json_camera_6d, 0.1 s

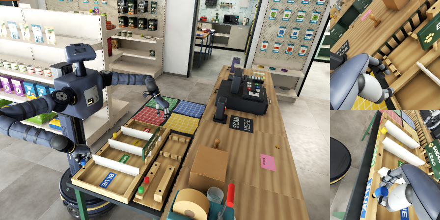R -456 279 1166, -4 88 48, 59 -37 72, 18, tips 15 30 124, 24 62 125, 6 64 125, -10 43 56, -22 42 51. L -22 42 1472, -6 87 49, -87 -29 41, 30, tips 15 -24 125, 24 -69 126, 6 -69 126, -10 -40 66, -21 -39 60. Base. Camera 929, 5 -87 -49
{"right": {"position": [-0.456, 0.279, 1.166], "rotation": [-0.807, -0.311, 0.502, 0.590, -0.366, 0.720], "gripper": 0.018, "thumb": [0.015, 0.030, 0.124], "index": [0.024, 0.062, 0.125], "middle": [0.006, 0.064, 0.125], "ring": [-0.010, 0.043, 0.056], "little": [-0.022, 0.042, 0.051]}, "left": {"position": [-0.022, 0.042, 1.472], "rotation": [-0.496, 0.398, -0.772, -0.866, -0.287, 0.409], "gripper": 0.030, "thumb": [0.015, -0.024, 0.125], "index": [0.024, -0.069, 0.126], "middle": [0.006, -0.069, 0.126], "ring": [-0.010, -0.040, 0.066], "little": [-0.021, -0.039, 0.060]}, "base": [0.000, 0.000, 0.000]}

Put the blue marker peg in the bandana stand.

{"right": {"position": [-0.456, 0.280, 1.166], "rotation": [-0.807, -0.300, 0.508, 0.590, -0.367, 0.719], "gripper": 0.003, "thumb": [0.016, 0.046, 0.119], "index": [0.022, 0.055, 0.123], "middle": [0.006, 0.055, 0.122], "ring": [-0.010, 0.043, 0.056], "little": [-0.021, 0.041, 0.051]}, "left": {"position": [-0.022, 0.042, 1.472], "rotation": [-0.496, 0.398, -0.772, -0.866, -0.287, 0.409], "gripper": 0.029, "thumb": [0.015, -0.025, 0.125], "index": [0.024, -0.068, 0.126], "middle": [0.006, -0.069, 0.126], "ring": [-0.010, -0.040, 0.066], "little": [-0.021, -0.040, 0.059]}, "base": [0.000, 0.000, 0.001]}
